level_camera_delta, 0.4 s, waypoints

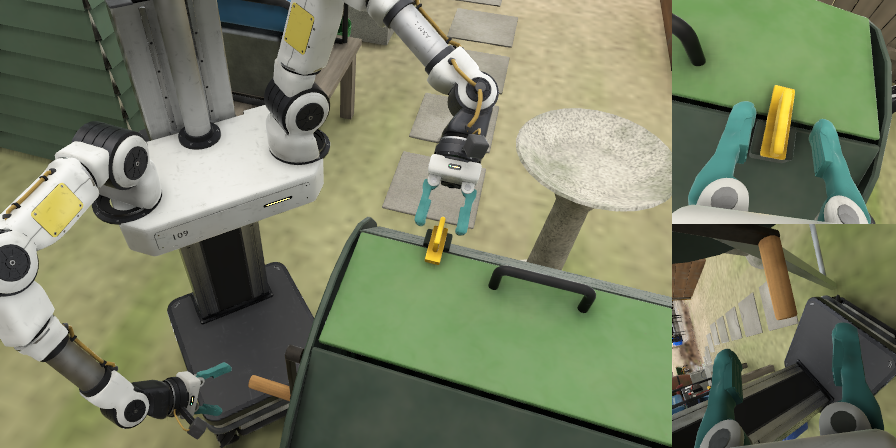R -224 994 470, 66 61 43, -22 71 -67, 72. L 157 578 535, -26 58 -78, -95 0 31, 44. Camera 1673, 0 74 67, 100 0 0

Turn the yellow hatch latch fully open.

R500500500 L497506492500500500460
